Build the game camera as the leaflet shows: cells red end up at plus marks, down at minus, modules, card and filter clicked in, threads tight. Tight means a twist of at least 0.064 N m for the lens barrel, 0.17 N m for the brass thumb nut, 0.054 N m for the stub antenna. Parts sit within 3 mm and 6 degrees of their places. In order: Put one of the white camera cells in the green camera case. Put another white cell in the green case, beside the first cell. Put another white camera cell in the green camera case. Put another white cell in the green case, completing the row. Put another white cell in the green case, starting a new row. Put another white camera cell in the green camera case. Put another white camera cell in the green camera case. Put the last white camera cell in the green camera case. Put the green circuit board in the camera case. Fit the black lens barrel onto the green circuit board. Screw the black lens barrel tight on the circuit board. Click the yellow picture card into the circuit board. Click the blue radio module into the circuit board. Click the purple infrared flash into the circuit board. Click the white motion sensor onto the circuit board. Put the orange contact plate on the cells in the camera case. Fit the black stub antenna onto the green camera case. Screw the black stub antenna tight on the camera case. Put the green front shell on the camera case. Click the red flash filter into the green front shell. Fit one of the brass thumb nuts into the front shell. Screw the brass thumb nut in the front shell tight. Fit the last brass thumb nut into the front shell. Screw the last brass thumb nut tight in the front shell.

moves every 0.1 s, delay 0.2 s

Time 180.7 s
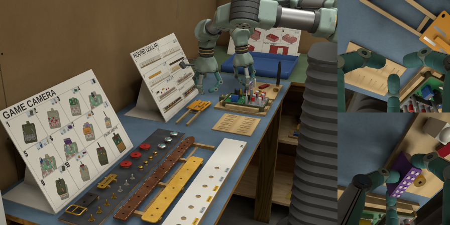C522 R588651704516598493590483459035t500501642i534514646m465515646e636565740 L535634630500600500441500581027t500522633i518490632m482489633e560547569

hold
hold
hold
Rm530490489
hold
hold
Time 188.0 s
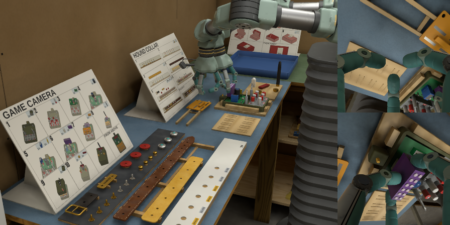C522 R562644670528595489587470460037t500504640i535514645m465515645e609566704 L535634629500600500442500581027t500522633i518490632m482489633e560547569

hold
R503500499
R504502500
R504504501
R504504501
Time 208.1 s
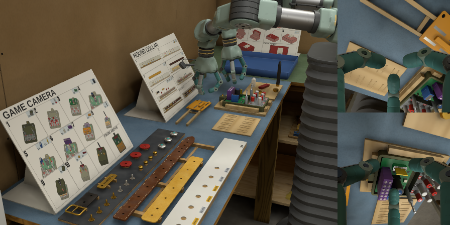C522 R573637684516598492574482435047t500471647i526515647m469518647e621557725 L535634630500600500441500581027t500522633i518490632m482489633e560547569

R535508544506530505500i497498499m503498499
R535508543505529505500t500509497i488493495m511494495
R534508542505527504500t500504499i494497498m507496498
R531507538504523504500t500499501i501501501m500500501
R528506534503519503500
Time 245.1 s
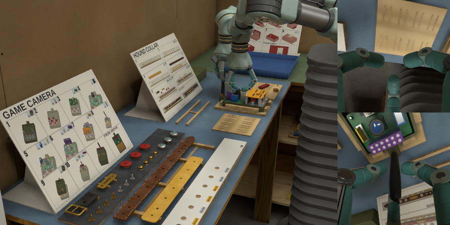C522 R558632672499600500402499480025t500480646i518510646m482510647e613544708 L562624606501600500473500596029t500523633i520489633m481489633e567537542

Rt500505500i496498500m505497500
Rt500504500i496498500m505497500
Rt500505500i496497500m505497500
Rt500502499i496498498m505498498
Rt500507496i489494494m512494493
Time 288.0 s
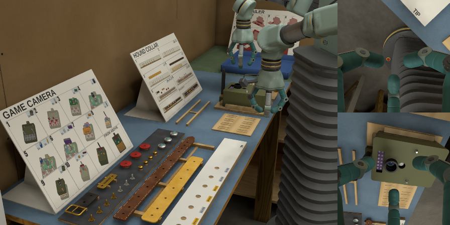C522 R576617673501600500572499431059t500462646i533519647m468519646e594546740 L577624551500600501426500567029t500523633i520489633m481489633e616537499

R501499499
R500499498 B500500498
R499498497500499501500 B499500496
R498498496 B499501494
R497499495500498500500 B499501492
R496499493500498500500 B499501490
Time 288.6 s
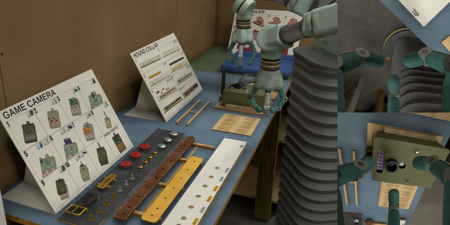C522 R576617673501600500572500431059t500462646i533519647m468519646e594545740 L577624552501600501426500568029t500523633i520489633m481489633e615537500

R495499492500497500500 B499501489
R494499491500497500500 B499501487
R493499489500497500500 B498501485
R492499488500496500500 B498501484
R492498487499496500500 B498502483
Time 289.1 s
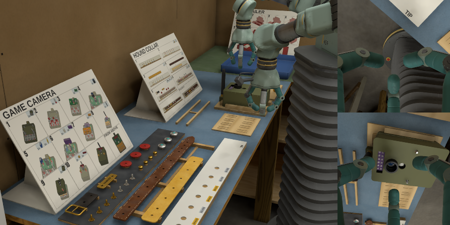C522 R576617673501600500572500430059t500462646i533519647m468519646e596545739 L575624556501600501429500571029t500523633i520489633m481489633e611537501

R491498487499496500500 B497502482
R490499485500495501500 B497502480
R490499485500495501500 B497502479
R489499484500495500500 B498502478
R488499484500495500500 B497502477
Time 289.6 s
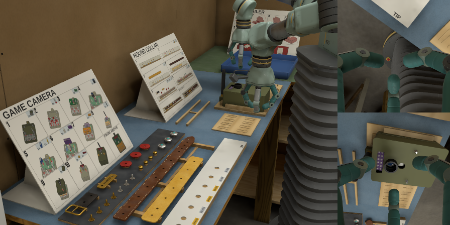C522 R576617673501600500572500430059t500462646i533519647m468519646e600544738 L572624562501600501434500575029t500523633i520489633m481489633e605537505

R488499483500494500500 B497502476
R488499482500494500500 B497502476
R488498482500494500500 B497502476
R487498481500494501500 B497502475
R487499481500494501500 B497502475
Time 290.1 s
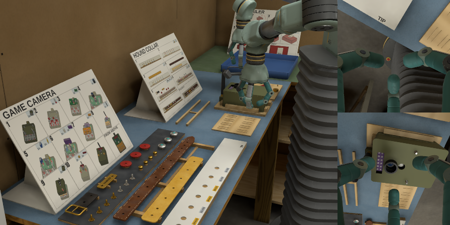C522 R576617673501600500572499430059t500462646i533519647m468519646e604543736 L569624570501600501441500581029t500523633i520489633m481489633e597537510

R488499481500494501500 B497502475
R487499482500494500500 B497502475
R488498482499494500500 B497502475
R488499482499494500500 B497502476
R488499483500495500500 B497502476
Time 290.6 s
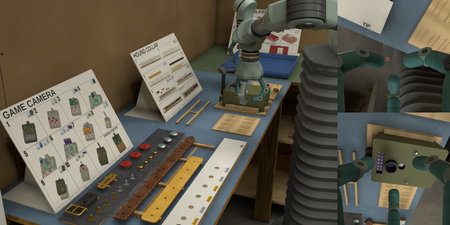C522 R576617673501600500572500430060t500462646i533519647m468519646e609543734 L566624579501600501449500586029t500523633i520489633m481489633e589537517

R488499483500495500500 B497502477
R488499484500495500500 B497502477
R489499484500495501500 B497502478
R490499485500495501500 B498502479
R491499485500495501500e488497484 B498502481
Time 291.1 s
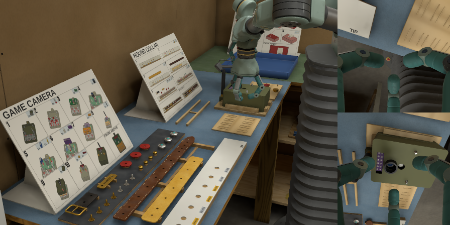C522 R576617674501600500572499430060t500462646i533519647m468519646e614543731 L564624587501600500456500590029t500523633i520489633m481489633e581537524

R491499487500496500500 B498502482
R491498488500496500500 B498502483
R493498489500496500500 B498501485
R493499490 B498501487
R495499491500497500500 B498501488
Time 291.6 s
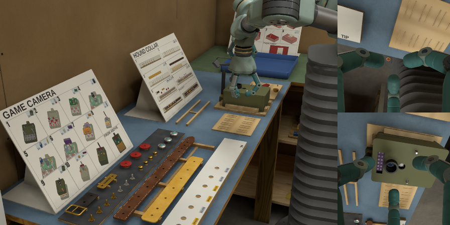C522 R576617673501600500572500430060t500462646i533519647m468519646e618542728 L563624594501600500462500593029t500523633i520489633m481489633e576537530

R495499493 B499501489
R496499494500498501500 B499501491
R497499495500498501500 B499501493
R498499496 B499500495
R500498497 B500500497
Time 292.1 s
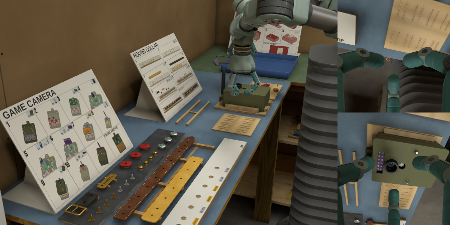C522 R576617673501600500571500430060t500462646i533519647m468519646e620542726 L563624598501600500466500594029t500523633i520489633m481489633e573537533

hold
hold
hold
R509505508499504499500t500492501i507504500m493504501
R517511517497509497500t500489501i509505500m490505501
R529521530494518493500m491505500
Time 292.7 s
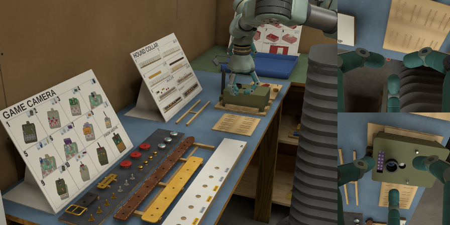C522 R576617673500600500572500430060t500462646i533519647m468519646e620542725 L563624598501600500467500594029t500523633i520489633m481489633e572537534

R538528540492526490500t500495500
R544534546491535485500
R547536548491540481500
R547536549493542478500
R546536548494541476500
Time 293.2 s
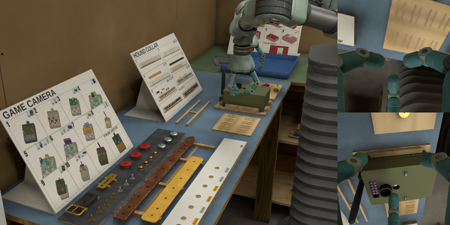C522 R588626685510599490548486413080t500452647i541524647m458524646e632551739 L563624598501600501467500594029t500523633i520489633m481489633e572537534

R545535547496537477500
R543533544498532478500
R536527536499523483500
R527520526500515489500
R516510514
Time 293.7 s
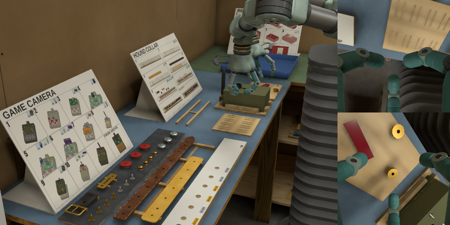C522 R608642706530590469484473405081t500451647i541524647m458524646e651565752 L563624599501600500467500594029t500523633i520489633m481489633e572537534

R507503506501503498500
R502500500
hold
hold
R500509499
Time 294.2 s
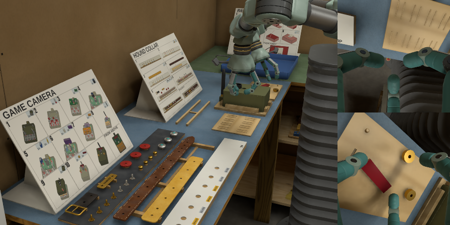C522 R616648713535587464468475409081t500451647i541524647m458524646e657568755 L563624599501600500467500594029t500523633i520489633m481489633e572537534

R499517500
R499517500
Rt500504500i496498500m504498500
Rt500505500
Rt500505500i496498500m504497500
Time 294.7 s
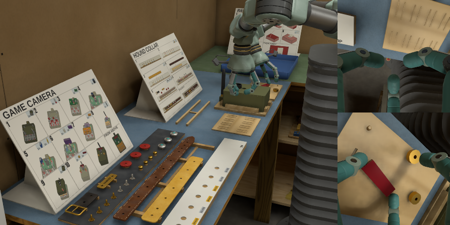C522 R615652713535587464468475409081t500451647i541524647m458524646e655571754 L563624599501600500467500594029t500523633i520489633m481489633e572537534

Rt500505500i496497500m504497500
Rt500500499i496497500m500499500
Ri496497500
Ri495498500m499500500
Ri495498500
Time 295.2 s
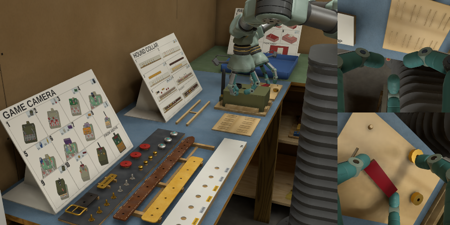C522 R615653713535587465468476408071t500455646i536520647m461523646e655571754 L563624599501600500467500594029t500523633i520489633m481489633e572537534

Rt500500501i495498500
Ri495497500
Ri495497500
Ri495497500
Ri495497500
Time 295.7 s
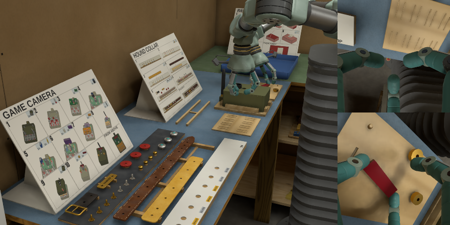C522 R615653713535587465468476408067t500454647i529517647m461524646e655571754 L563624599501600500467500594029t500523633i520489633m481489633e572537534

Ri495497500
Ri495497500
Ri495497500
Ri495497500
Ri495497500
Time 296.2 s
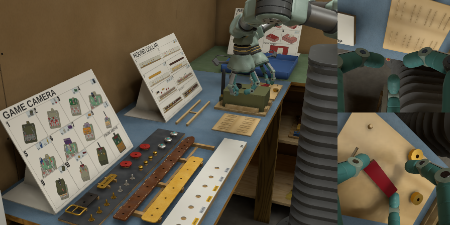C522 R615653713535587465468476408062t500454647i522513647m461524646e655571754 L563624599501600500467500594029t500523633i520489633m481489633e572537534

Ri495497500
Ri495497500
Ri495497500
R502500499i495497500
Ri495497500
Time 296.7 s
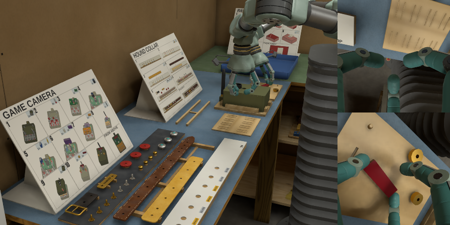C522 R615653713535587465468476408057t500454647i515509647m461524646e655571754 L563624599501600500467500594029t500523633i520489633m481489633e572537534

Ri495497499
Ri495497499
Ri495497500
hold
Ri496497500
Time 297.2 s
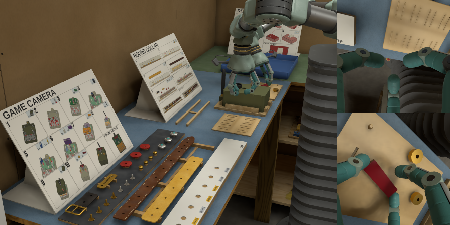C522 R615653713535587465468476408051t500454647i508505646m460524646e655571754 L563624599501600500467500594029t500523633i520489633m481489633e572537534

Rt500504500i497498497m505496500
Rt500508499i493496494m510493499
Rt500512498i491495492m514491497
Rm512492498
Rt500512498i494497497m511490497
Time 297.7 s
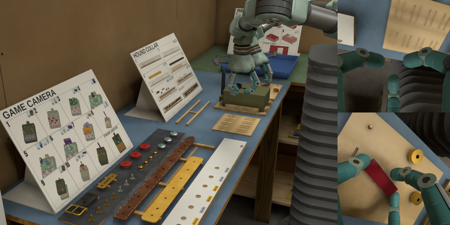C522 R615653713535587465468476408044t500456647i501501643m463523647e655571754 L563624599501600500467500594029t500523633i520489633m481489633e572537534

R501499499m509488497
Ri499499500
Rm508486497
hold
hold
hold
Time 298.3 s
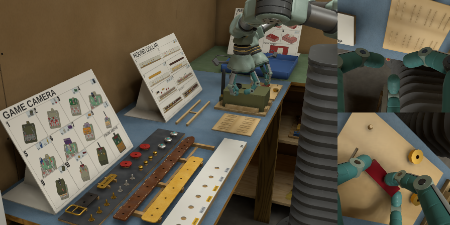C522 R615653713535587465468476408045t500457646i495497639m466525646e655571754 L563624599501600500467500594029t500523633i520489633m481489633e572537534

Rm507486497
hold
hold
hold
hold
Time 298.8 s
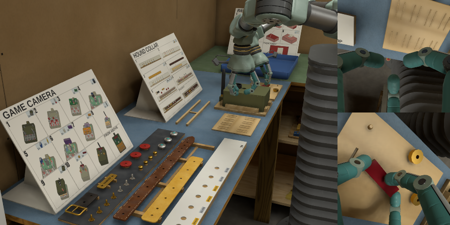C522 R615653713535587465468475408045t500457646i495497639m464524646e655571754 L563624599501600500467500594029t500523633i520489633m481489633e572537534

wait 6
Rm509486497
hold
hold
hold
R501497499
R499489497
R495479494500499500500
R483469482500497500500e478484491
R471465469500494500500m508486497e463481483
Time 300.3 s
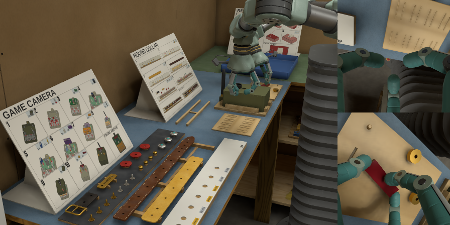C522 R615651712535587464468475408046t500457646i495497639m463523646e655571754 L563624599501600500467500594029t500523633i520489633m481489633e572537534

R459464456500491501500
R454466451500489501500
R451467448500487501500
R451468448500486500500
R451468447500486500500
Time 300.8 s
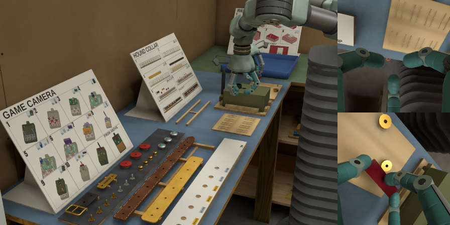C522 R600637697538587469479475405046t500457646i495497639m462523646e640563746 L563624599501600500467500594029t500523633i520489633m481489633e572537534

R452469448500487500500
R455475451499489500500
R460485456499491500500
R468501465499493500500
R476515474500494500500
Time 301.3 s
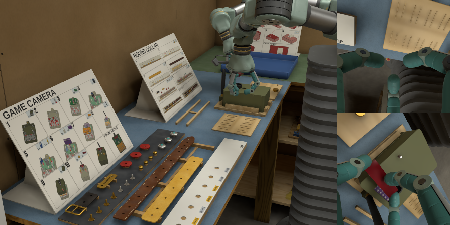C522 R578625675544587477498475403046t500457646i495497639m462522646e615556722 L563624598501600500467500594029t500523633i520489633m481489633e572537534

R487524486
R495525494500498501500
R500517499
R502508500
hold
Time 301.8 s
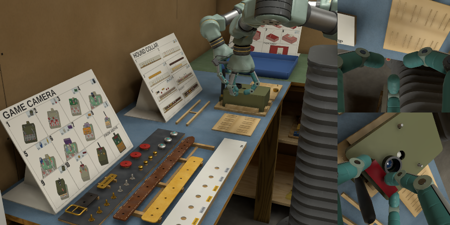C522 R569632666546586480505475403046t500457646i495497639m462522646e606561705 L563624598501600501467500594029t500523633i520489633m481489633e572537534

hold
hold
hold
hold
R503498502
hold
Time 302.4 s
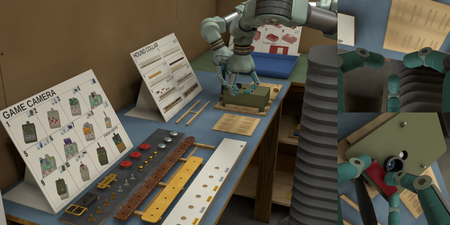C522 R569633666546587480505475403046t500457646i495497639m462522646e605563704 L563624598501600501467500594029t500523633i520489633m481489633e572537534

R503498502
hold
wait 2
R502500500
R503502499501499500500
R503503499
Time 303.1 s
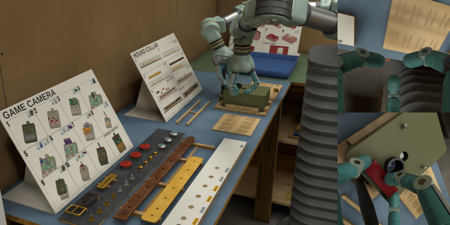C522 R569633667546587480505475403046t500457646i495497639m462522646e606562705 L563624598501600501467500594029t500523633i520489633m481489633e572537534

R503502499
R503501500
R502502500
R502503501
R502503501
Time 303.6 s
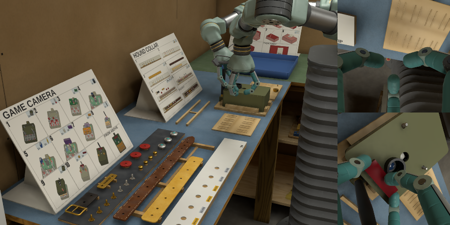C522 R569634666546587481506476403046t500457646i495497639m462522646e605563704 L563624598501600501467500594029t500523633i520489633m481489633e572537534

R502504501
R502499500
hold
hold
hold
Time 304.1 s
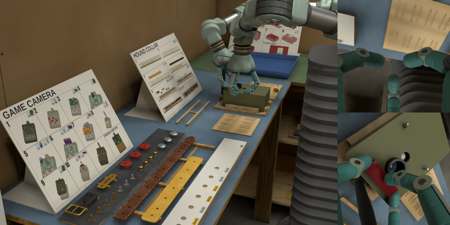C522 R569635666546587481506476403046t500457646i495497639m462523646e605563704 L563624598501600501467500594029t500523633i520489633m481489633e572537534

hold
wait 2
R503500501t500508499m509491499
Rt500503500m503497500
Rt500499500i501500500m499500500
Rt500497500i502501500m498500500
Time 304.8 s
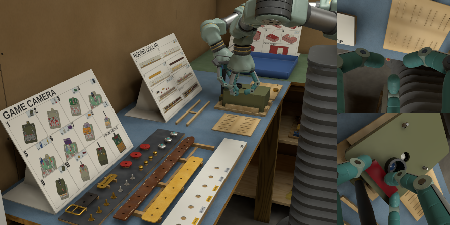C522 R569635666546587481506476403046t500457646i495497639m462523646e605563704 L563624598501600501467500594029t500523633i520489633m481489633e572537534

Rt500496500i504502501m497500500
R502500501t500495500i504503501m496501500
Rt500486500i522513505m488505500
Rt500484500i531518506m486506500
Rt500483500i537521506m485506500
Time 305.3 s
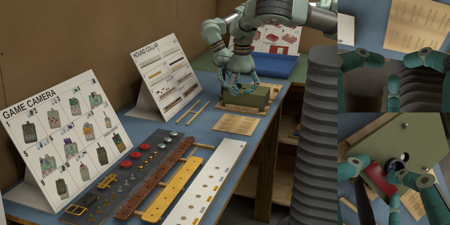C522 R570635666546587481506476403047t500455646i499499640m460525646e605563704 L563624598501600501467500594029t500523633i520489633m481489633e572537534

Rt500487499i529517503m487504499
Rt500489499i518511501m489503499
Rt500502500i509506500m501497500
R501502502t500506501m504496501
R501495502i502501500
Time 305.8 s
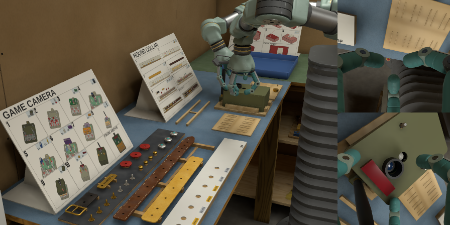C522 R570634666546587481505475403092t500442646i539522646m450531646e605563704 L563624598501600501467500594029t500523633i520489633m481489633e572537534

R502488501t500506500m504495500
R503486500t500505500m504496500
R503490500t500505500m504497500
Rt500502500i498499500
Rt500505499i491495499m507496499
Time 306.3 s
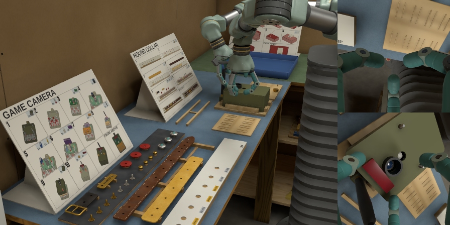C522 R569631667546587481506476403084t500450646i541524646m455526646e606561705 L563624598501600500467500594029t500523633i520489633m481489633e572537534

Rt500507500i494496500m506497500
R501500501t500512500i490494500m510494500
Rt500512501i490494501m510494501
R501500501t500512500i490494500m510494500
R501500500t500512500i491495500m510494500
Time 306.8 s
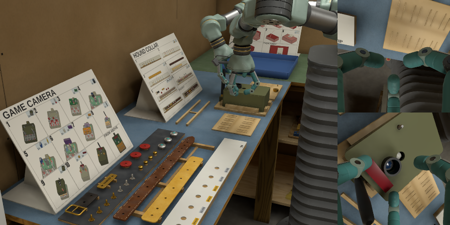C522 R569631667546587481506476403063t500460646i533519646m464521646e606561705 L563624598501600501467500594029t500523633i520489633m481489633e572537534

R501501500t500505500i496497500m509495500
R501501501t500505500i496498500m504498500
R500501501t500503500m504498500
Rt500504499i495498499m504498499
R501500501t500502500i499500500m502499500
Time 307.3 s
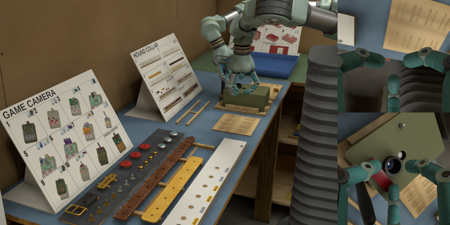C522 R569632667546587481506476403038t500473647i523513647m476514647e605561704 L563624598501600501467500594029t500523633i520489633m481489633e572537534

R501500501t500503499i496497498m504497498
R501500501t500500501i501500500m500500501
R501500501
R501500501m499501501
Rt500499500
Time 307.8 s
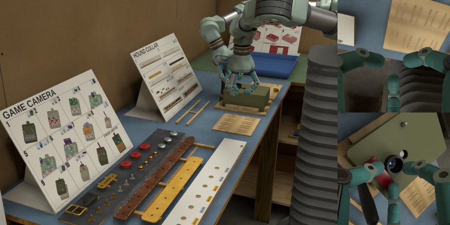C522 R568633667546587481506476403031t500476646i520511645m479512646e605562703 L563624598501600501467500594029t500523633i520489633m481489633e572537534

Ri501501501
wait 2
R502500501
R502502501
R501504501
R502504500
R502505500
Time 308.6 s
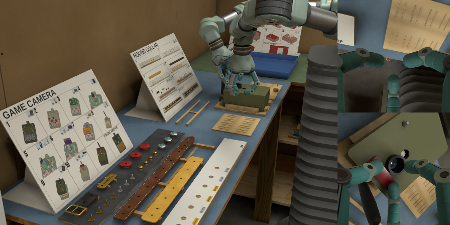C522 R568633667546587481506476403034t500475647i522513647m479512647e605562703 L563624598501600501467500594029t500523633i520489633m481489633e572537534

R502506500
R502508500500500500500m499500500
R502509500
R502510500
Rt500497502m497498501
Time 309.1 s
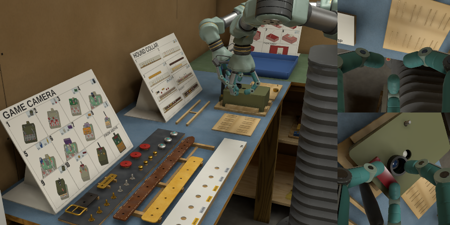C522 R568634667546587481505476403033t500476646i522513647m480513646e605563702 L563624598501600501467500594029t500523633i520489633m481489633e572537534

R501499500500500500500m496498501
hold
R502499499t500495502m496497501
Rm497499501
hold
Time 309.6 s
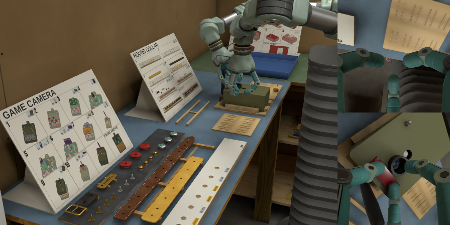C522 R568634667546587481505477403033t500476646i522513647m479512646e604563702 L563624598501600500467500594029t500523633i520489633m481489633e572537534

hold
R504491501499498501500t500491501i504502500m493503501
R505482502498495502500t500490501m492504501
R512478508496490505500m494504501
R521483514493483508500t500500499m499502500
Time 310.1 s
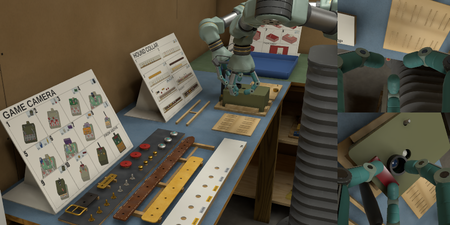C522 R568634667546587481505476403036t500473647i522513647m477511647e605563703 L563624598501600501467500594029t500523633i520489633m481489633e572537534

R530494522491474513500t500503499m502501499
R536504527489465517500t500504499
R538511529489458519500
R538514528489454519500
R536516526491452519500
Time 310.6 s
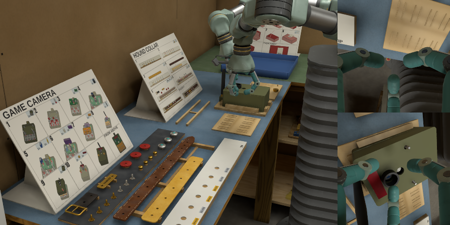C522 R576629674538591485537470412045t500469647i526515647m473515647e613556718 L563624598501600501467500594029t500523633i520489633m481489633e572537534

R535517526493451518500
R535518525495450517500
R535519525497451516500
R534522524499455515500
R531525522501460513500
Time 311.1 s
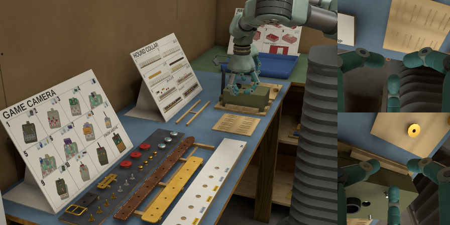C522 R590636685520598492589479459044t500470646i526515647m474515646e628556737 L563624598501600501467500594029t500523633i520489633m481489633e572537534

R524527517502468510500
R516526511502475507500
R509518505
R504509502500494501500
hold
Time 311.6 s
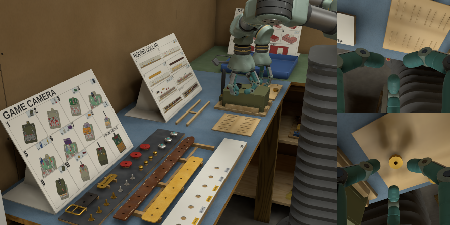C522 R602648695502600499597499523044t500470646i526515647m474515646e640559746 L563624599501600500467500594029t500523633i520489633m481489633e572537534

R501499500
hold
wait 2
R500499499
hold
R500499499
